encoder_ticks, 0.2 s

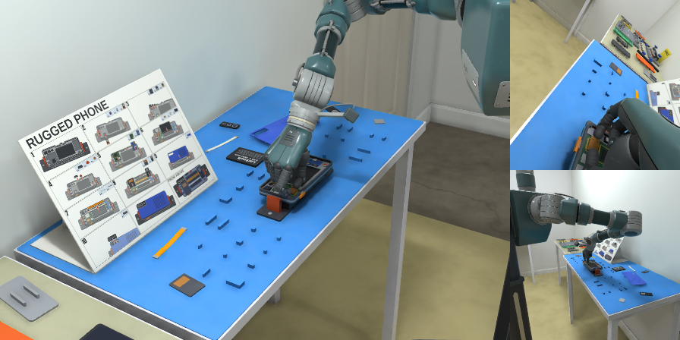R joints 77 44 -108 117 47 -36 34, 440 1 38, 2 3 -100, 54 84 3, 7, tips 18 31 107, 18 61 108, 6 45 63, -10 42 56, -22 42 51. Torso joints 702. Base. Camera 423 1212 799, 6 -86 -50, -100 -6 -3
2923,2552,825,3376,2580,1639,2432,7,18,31,107,18,61,108,6,45,63,-10,42,56,-22,42,51,702,0,0,2048

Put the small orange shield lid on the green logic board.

2922,2552,824,3375,2580,1638,2432,9,18,29,107,18,63,108,6,45,63,-10,42,56,-22,42,51,702,0,0,2048
